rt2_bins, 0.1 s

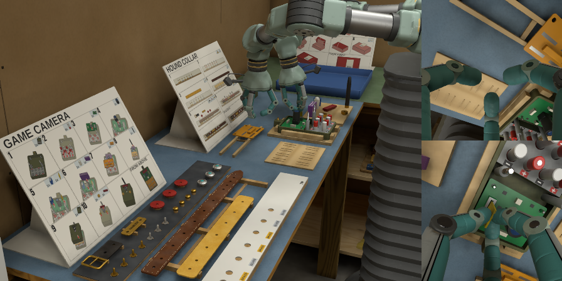R 480 -40 78, -25 -3 -97, 4 100 -4, 0, tips 0 -9 146, 5 4 146, -6 4 146. L 560 185 112, 0 0 -100, 86 -51 0, 27, tips 0 22 133, 18 -10 132, -18 -11 133. Base. Camera 70 1642 663, 37 -85 -38, -92 -40 0

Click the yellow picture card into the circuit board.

0 128 128 126 128 128 128 251 128 128 128 128 128 128 128 128 128 128 128 128 128 128 128 206 128 128 128 128 128 128 128 128 128 128 128 128
